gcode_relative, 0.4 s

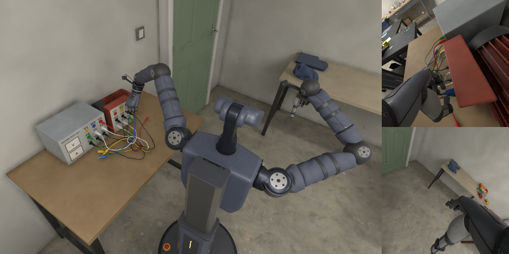R 505 -186 397, 0 0 -100, 100 0 0, 96, tips 15 -12 123, 21 106 124, 4 106 125, -13 107 122, -28 104 102. L 290 707 135, 18 14 -97, 98 10 20, 8, tips 18 -30 107, 18 -63 108, 7 -43 71, -10 -41 64, -22 -40 57. Base. Camera -584 -149 1107, 66 32 -68, 49 -87 7

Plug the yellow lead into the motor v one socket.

T2 G91 G1 X-3.7 Y-22.2 Z23.8 A0.0 B1.1 C4.0 S5.6
T2 M100 (thumb) -1.2 -2.5 -0.2
T2 M100 (index) 0.2 1.6 0.1
T2 M100 (middle) -0.1 0.1 1.0
T2 M100 (ring) 0.0 0.9 1.0
T2 M100 (little) -0.5 0.1 1.0
